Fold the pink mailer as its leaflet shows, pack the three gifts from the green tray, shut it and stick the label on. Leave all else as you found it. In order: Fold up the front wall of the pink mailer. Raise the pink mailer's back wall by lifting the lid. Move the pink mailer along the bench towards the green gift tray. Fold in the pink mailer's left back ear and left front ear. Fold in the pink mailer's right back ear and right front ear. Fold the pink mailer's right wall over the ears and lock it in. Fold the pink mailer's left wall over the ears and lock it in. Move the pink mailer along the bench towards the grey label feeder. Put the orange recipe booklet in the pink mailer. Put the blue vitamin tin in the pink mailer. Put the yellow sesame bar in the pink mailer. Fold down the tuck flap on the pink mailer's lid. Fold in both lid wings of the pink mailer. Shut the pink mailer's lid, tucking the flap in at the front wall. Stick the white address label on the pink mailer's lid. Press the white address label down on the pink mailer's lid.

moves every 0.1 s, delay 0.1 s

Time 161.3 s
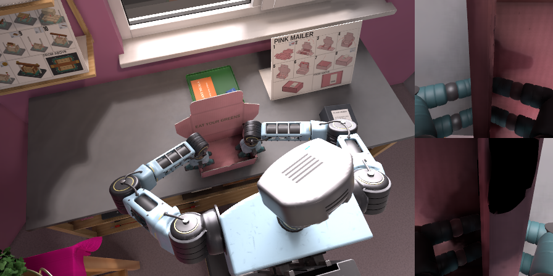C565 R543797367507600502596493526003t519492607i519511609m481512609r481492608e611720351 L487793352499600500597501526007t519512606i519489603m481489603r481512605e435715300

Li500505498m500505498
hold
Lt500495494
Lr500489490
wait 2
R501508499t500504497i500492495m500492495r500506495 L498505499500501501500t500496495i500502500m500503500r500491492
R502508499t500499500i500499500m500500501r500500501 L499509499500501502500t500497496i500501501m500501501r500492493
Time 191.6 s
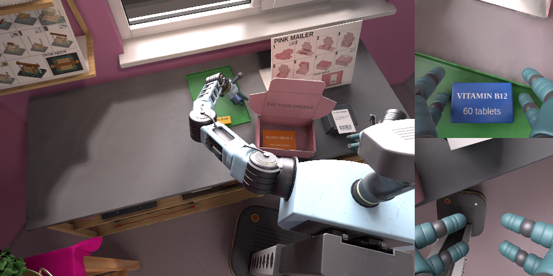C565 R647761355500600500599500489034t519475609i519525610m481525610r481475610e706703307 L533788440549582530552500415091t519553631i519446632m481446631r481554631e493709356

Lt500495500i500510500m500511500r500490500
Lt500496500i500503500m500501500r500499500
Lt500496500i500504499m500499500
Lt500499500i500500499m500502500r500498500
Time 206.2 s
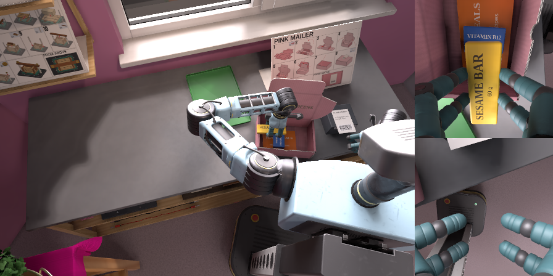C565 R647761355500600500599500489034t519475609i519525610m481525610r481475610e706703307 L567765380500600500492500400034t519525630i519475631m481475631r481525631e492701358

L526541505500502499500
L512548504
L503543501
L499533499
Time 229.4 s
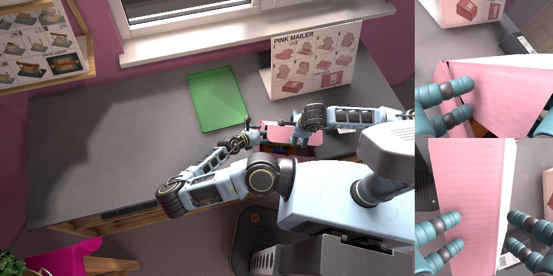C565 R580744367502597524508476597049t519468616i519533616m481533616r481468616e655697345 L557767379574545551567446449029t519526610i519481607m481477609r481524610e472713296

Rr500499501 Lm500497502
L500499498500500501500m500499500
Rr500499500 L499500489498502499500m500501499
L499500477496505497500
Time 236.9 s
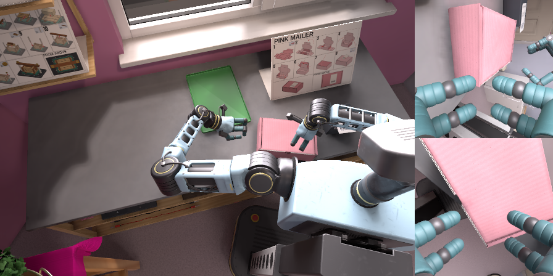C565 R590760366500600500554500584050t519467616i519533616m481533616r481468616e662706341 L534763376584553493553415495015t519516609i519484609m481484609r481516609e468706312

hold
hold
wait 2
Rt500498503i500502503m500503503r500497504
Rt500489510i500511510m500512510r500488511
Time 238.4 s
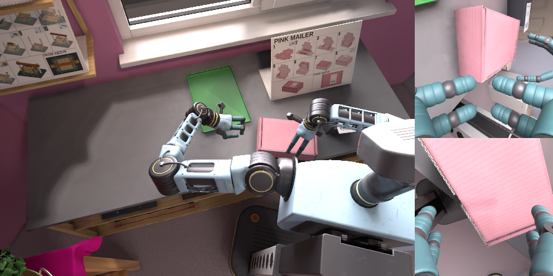C565 R590760366500600500555500584112t519435631i519566631m481565631r481434631e662706341 L532762376583556492556417494015t519516609i519484609m481484609r481516609e467703311

R528501502501526508500t500512500i500489500m500489500r500511500
R533501502502530510500t500512500i500490500m500490500r500510500 L501499499
R534502503502532510500t500512500i500490500m500489500r500511500
R533502502502532510500t500512500i500490500m500489500r500511500
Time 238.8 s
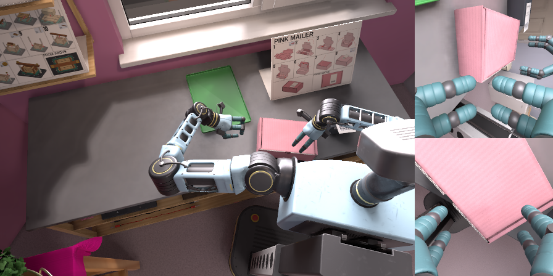C565 R597761367493600502573504569086t519450631i519552632m481552632r481448631e672708337 L532762376583556493556417494015t519516609i519484609m481484609r481516609e467703311

R532502502502532510500t500512500i500490500m500490500r500510500
R532502502502532510500t500512500i500490500m500489500r500511500
R532503502502532510500t500512500i500489500m500489500r500511500
R532503502502532510500t500512500i500489500m500489500r500511500
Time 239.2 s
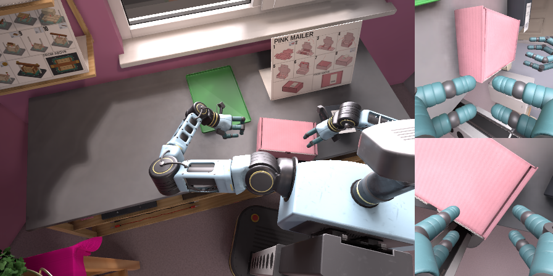C565 R608761368482598510593513534057t519467631i519540632m481538632r481462632e687711326 L532762376583556493556417494015t519516609i519484609m481484609r481516609e467703311

R532503502503531510500t500511500i500489500m500488500r500512500
R531504502503531510500t500505500i500488500m500487500r500512500
R530505502503531510500i500497499m500497499r500503499
R529506502503532511500t500506499i500492498m500493498r500508498
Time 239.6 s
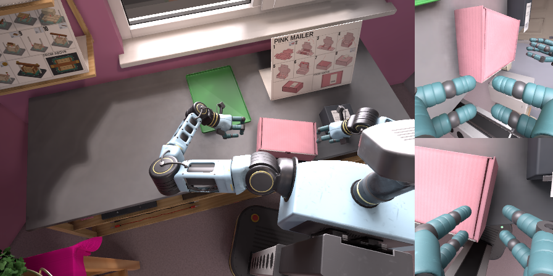C565 R618763370477595521597524500033t519478631i519527632m481525632r481474632e697713316 L532762376583556493556417494015t519516609i519484609m481484609r481516609e467703311

R528506502504532511500t500501499i500497499m500498499r500502499
R528507501504531511500t500504498i500492498m500491498r500508498
R527507501504531511500t500498501i500500501m500500501r500500501
R526508501504531511500t500501500i500498500m500498500r500502500
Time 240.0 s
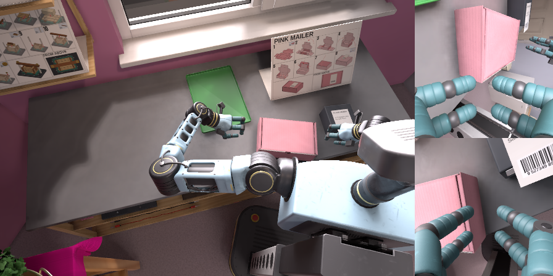C565 R626764371475591532589535471026t519481630i519523630m481522630r481478630e701714308 L532762376583556492556417494015t519516609i519484609m481484609r481516609e467703311

R524508501504531512500t500505499i500493498m500494498r500507498
R524508501505531512500t500499500i500498500m500500501r500500501
R523508501505531512500m500501501r500499501
R523509501505531511500
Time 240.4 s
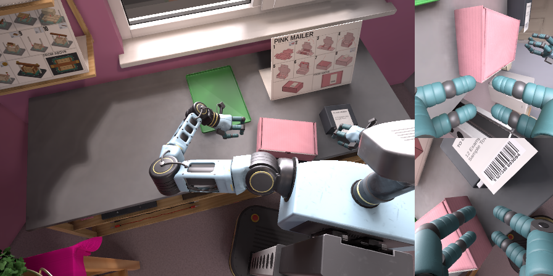C565 R634767372476586544569547445019t519483630i519518630m481517630r481483630e705715298 L532762376583556492556417494015t519516609i519484609m481484609r481516609e467703311

R522509501505531512500
R521509501505531512500
R520509501505531512500
R520509501505531512500
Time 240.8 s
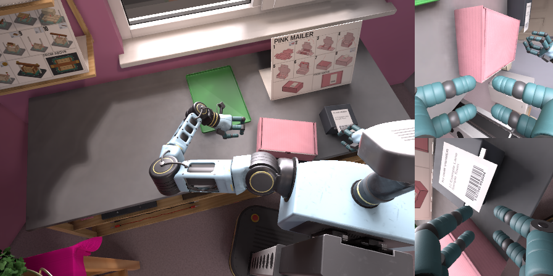C565 R641770372483581556539558428024t519479631i519520631m481520631r481480631e707716290 L532762376583556492556417494015t519516609i519484609m481484609r481516609e467703311

R516507500504524509500
R510504500503515505500
hold
R501500499
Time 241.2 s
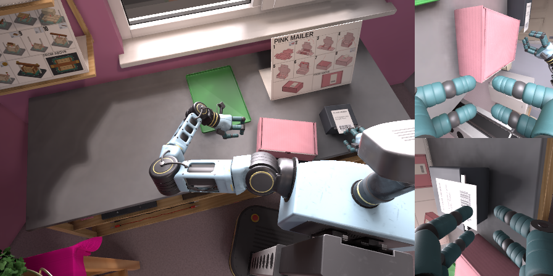C565 R647772373491577563511564424025t519479631i519520631m481520631r481480631e706719285 L532762376583556493556417494015t519516609i519484609m481484609r481516609e467703311

hold
hold
R501502511
R502505523
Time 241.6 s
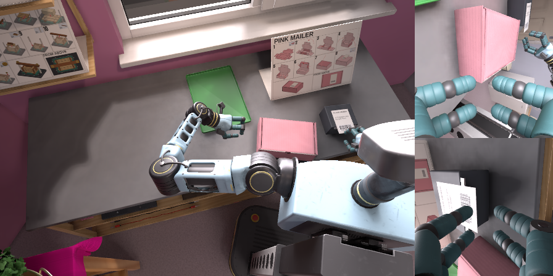C565 R647772373493576564509564424025t519479631i519520631m481520631r481480631e705719286 L532762376583556492556417494015t519516609i519484609m481484609r481516609e467703311

R501507528
R499507525
R499505516
hold
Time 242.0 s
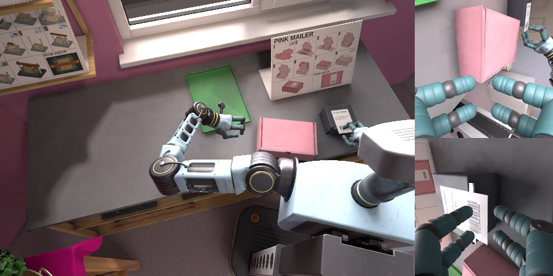C565 R647774381492577564509564424025t519479631i519520631m481520631r481480631e703722290 L532762376582556493556417494015t519516609i519484609m481484609r481516609e467703311

hold
Rt500504501i500496501m500495500r500505500
hold
Rt500505500i500496500m500495500r500505500
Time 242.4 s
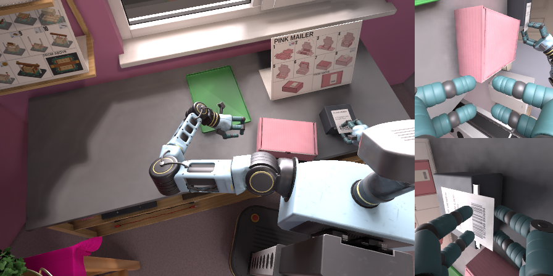C565 R647775383493577564509564424024t519480631i519520631m481520631r481480631e702723291 L532762376583556493556417494015t519516609i519484609m481484609r481516609e467703311

Rt500506500i500494500m500495500r500505500
Rt500506500i500494500m500495500r500505500
Rt500506500m500495500r500505500
Rt500506500i500495500m500495500r500505500
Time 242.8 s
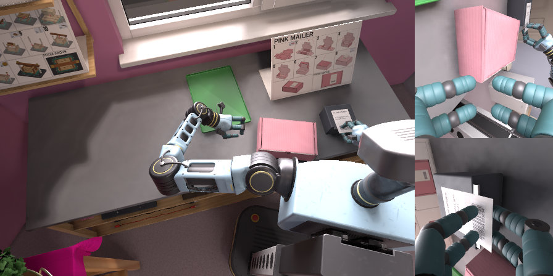C565 R647775383493576564509564424011t519487631i519514631m481513631r481486631e702723291 L532762376583556493556417494015t519516609i519484609m481484609r481516609e467703311

Rt500506500i500494500m500495500r500505500
Rt500501500i500494500m500499500r500503500
Rt500504498i500495498m500495498r500505498
Rt500508496i500490495m500489495r500510495
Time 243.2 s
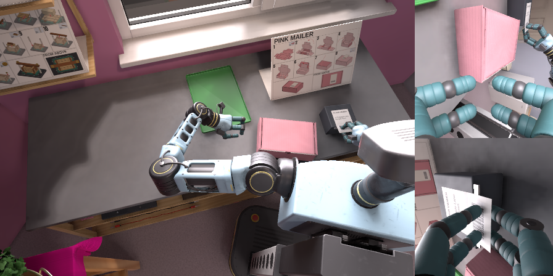C565 R647775383493576564509565424004t519490633i519510632m481510632r481490632e702723291 L532762376583556493556417494015t519516609i519484609m481484609r481516609e467703311

Rt500513494i500485492m500484492r500516492
R500499499i500485492r500516492
R501492496i500487494
R501482491498500500500i500489495m500489495
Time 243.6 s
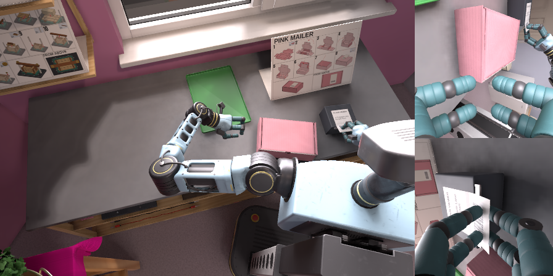C565 R647774383493576565509565425000t519491631i519506630m481506630r481491631e702723291 L532762376583556493556417494015t519516609i519484609m481484609r481516609e467703311

R502465481495500500500t500511495
R503449473491500499500i500490495
R503437480488500499500
R502435490487500498500
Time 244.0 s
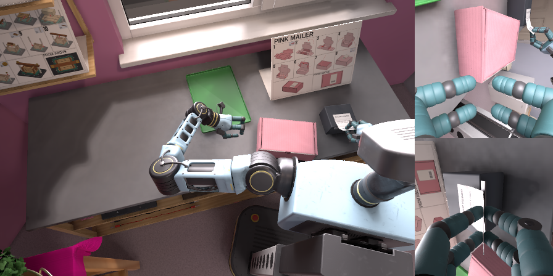C565 R648763378493580560509560421000t519494630i519506630m481505629r481493630e706717291 L532761376583556492556417494015t519516609i519484609m481484609r481516609e467703311

R500451498490500499500
hold
hold
R501496498
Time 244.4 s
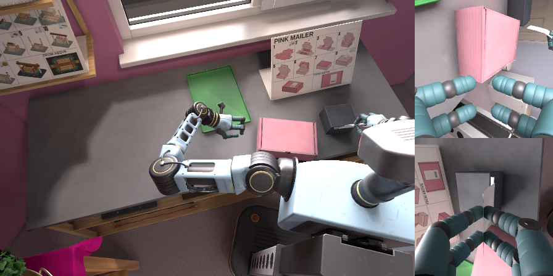C565 R648749377494585552510552415000t519494630i519505630m481505629r481493630e706714296 L532762376583556492556417494015t519516609i519484609m481484609r481516609e467703311

hold
hold
R480496502500502500500e489507519
R459492504501504500500e475516537
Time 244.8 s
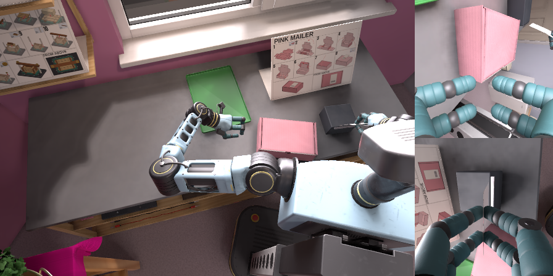C565 R648748376494586551510552415000t519494630i519505630m481505629r481493630e706714296 L532761376583556493556417494015t519516609i519484609m481484609r481516609e467703311

R442491506501506500500
R435492505502507500500
R433493504502507500500e450514553
R433494503502507500500e452499555
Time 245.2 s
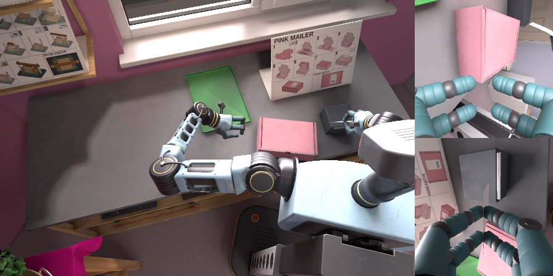C565 R633746378497585552505552415000t519494630i519505630m481505629r481493630e696720310 L532762376582556493556417494015t519516609i519484609m481484609r481516609e467703311

R434496502502507500500e453485555
R434499502502506500500e452475553
R435500501502506500500e449470549
R435502501502506501500e445466544
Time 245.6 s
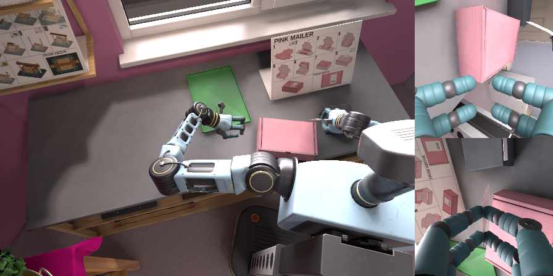C565 R611745380502584554498554416000t519494630i519505630m481505629r481493630e680717328 L532762376582556492556417494015t519516609i519484609m481484609r481516609e467703311

R435505500501507501500e441465538
R439507500501506501500e441466530
R457506499501504501500e457476518
R477503498501502501500e475485509
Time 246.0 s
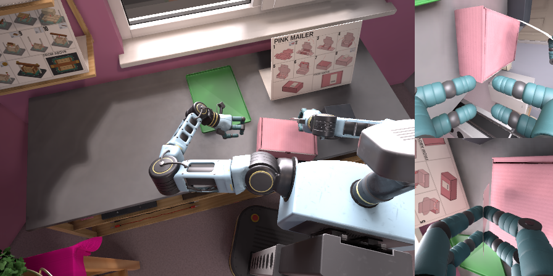C565 R589747381506583555492555417000t519494630i519505630m481505629r481493630e662707341 L532762376582556492556417494015t519516609i519484609m481484609r481516609e467703311

Re492494503
hold
hold
hold
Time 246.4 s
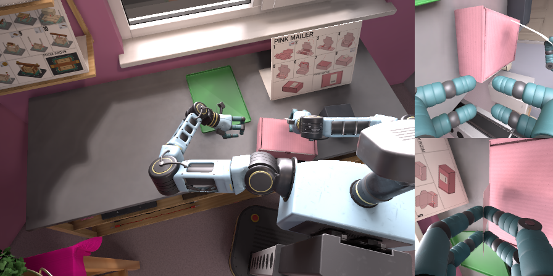C565 R584747381507583556490556418000t519494630i519505630m481505629r481493630e656703344 L532762376582556492556417494015t519516609i519484609m481484609r481516609e467703311

R500509499
R501518498
R501523491
R500521483e499505498
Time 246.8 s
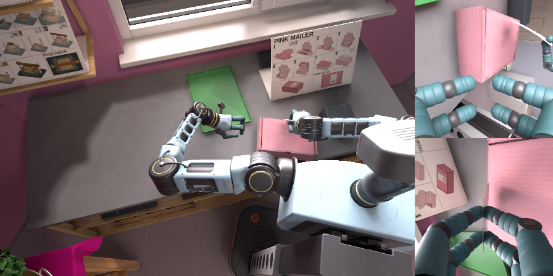C565 R583750381507583556490556418000t519494630i519505630m481505629r481493630e656704343 L532762376583556493556417494015t519516609i519484609m481484609r481516609e467703311

R499520478499500500500e498500500
R498520477e497500500
R499522478497500500500e497505499
R499523480496500501500
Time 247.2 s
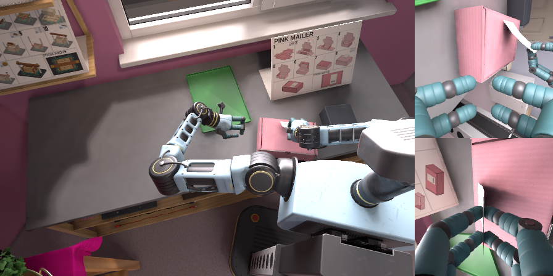C565 R583757375507583555490556418000t519494630i519506630m481505629r481493630e656705343 L532762376583556493556417494015t519516609i519484609m481484609r481516609e467703311

R499525483493500501500
R499524486491500501500
R500518491
R500510495m500491496r500514493
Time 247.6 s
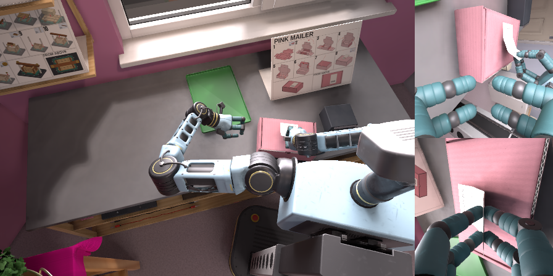C565 R582765370506586550490550414000t519494630i519506630m481505629r481493630e655708342 L532762376583556493556417494015t519516609i519484609m481484609r481516609e467703311

hold
hold
hold
R501499498
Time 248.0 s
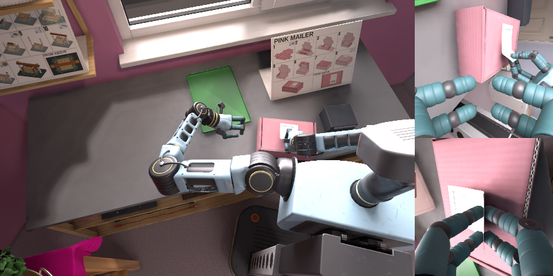C565 R582768369506588547490547413000t519494630i519506630m481505630r481494630e655710341 L532762376583556492556417494015t519516609i519484609m481484609r481516609e467703311

R501501498496500501500t500505498i500495498m500495498r500507497
R501504498489500502500t500501500i500499500m500499500r500499500
R501507497483500502500t500498500i500502500m500502500r500498500
R501508497480500502500t500496500i500504500m500504500r500496500
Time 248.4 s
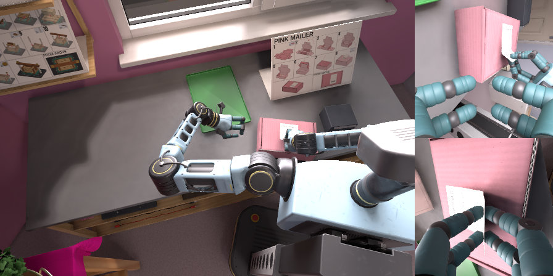C565 R582768368505590543489544411000t519494630i519506630m481506630r481493630e655710341 L532762376583556493556417494015t519516609i519484609m481484609r481516609e467703311

R501508498479500502500t500489500i500511500m500511500r500490500
R501507501479500503500t500489500i500513500m500513500r500488500
R501506503479500503500i500514501m500510501r500491501
R501505505479500503500i500511501m500505501r500496501
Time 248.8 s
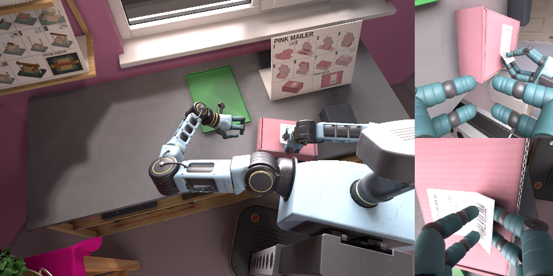C565 R582771368503598522488522403013t519484631i519514630m481514630r481485630e655711340 L532762376583556493556417494015t519516609i519484609m481484609r481516609e467703311

R501503503483500502500t500496500i500511500m500504500r500496500
R501502501489500502500m500503500r500497500
R500501498t500495501i500509500m500505500r500495500
R500500496m500504500
